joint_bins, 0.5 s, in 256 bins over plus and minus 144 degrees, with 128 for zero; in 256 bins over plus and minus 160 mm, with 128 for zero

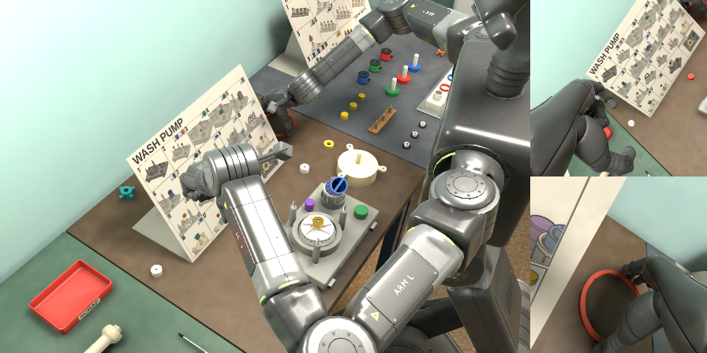R joints 73 50 -110 93 31 -61 101, 506 -329 844, 0 -5 -100, 87 -50 3, 96, tips 15 -16 121, 21 108 123, 4 108 124, -12 104 121, -28 102 104. L joints 82 72 -67 118 91 -67 7, 418 253 1143, 0 0 -100, -77 64 0, 41, tips 15 -8 117, 15 -85 118, 6 -43 74, -10 -40 66, -21 -39 59. Torso joints 390. Base. Camera 100 855 1927, 24 -65 -72, -94 -35 1

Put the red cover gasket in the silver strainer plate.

132 135 129 150 128 112 134 255 128 128 128 128 128 128 128 128 128 128 128 128 128 128 128 128 128 128 128 128 128 128 109 128 128 128 128 128 128 128 128 128 128 128 128 128 128 128 128 128 128 128
